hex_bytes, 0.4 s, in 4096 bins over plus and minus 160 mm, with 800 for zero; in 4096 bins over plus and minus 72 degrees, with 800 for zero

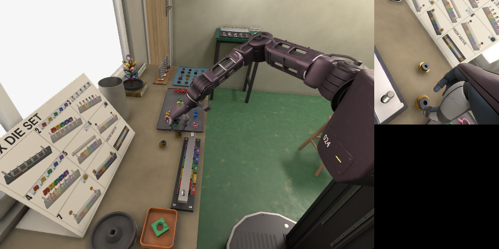R -20 520 617, 0 100 0, -96 0 -26, 18, tips 12 18 104, 12 61 106, 5 37 63, -8 34 55, -18 33 50. Camera 568, 2 63 78, 100 -3 0

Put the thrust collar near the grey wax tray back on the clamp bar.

7FF7CE88A800800800C44800800800800800800800800800800800800800800800
